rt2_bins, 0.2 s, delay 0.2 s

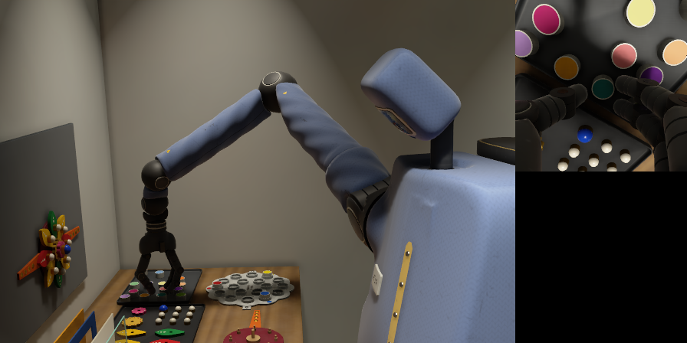R 580 -769 49, 1 0 -100, -95 -32 0, 31, tips 0 -28 177, 15 26 178, -15 26 178. Base. Camera 523 941 707, -15 -97 -18, -99 15 -4

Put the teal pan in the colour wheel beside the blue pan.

0 129 128 122 128 128 128 204 128 128 128 128 128 128 128 128 128 128 128 128
